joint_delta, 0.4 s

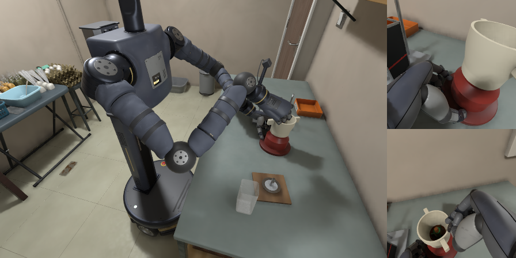R joints 55 13 -52 101 19 -82 96, 615 48 1024, 25 59 -77, 92 -39 1, 0, tips 21 44 81, 17 48 125, 6 44 75, -10 40 66, -22 39 60. L joints 41 42 -68 103 2 -56 129, 606 132 845, 45 -55 -70, -78 -62 -1, 47, tips 17 -4 124, 16 -88 126, 6 -43 73, -10 -41 65, -21 -40 59. Torso joints 694. Base. Camera 518 -604 1428, -29 71 -64, 93 37 -2

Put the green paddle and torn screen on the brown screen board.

R500499502495504502499590t495448544i502556500m498555551r497554557l496541547 L499493497489502501500499t498498500i498500500m500500499r500500500l500500500 B500500500
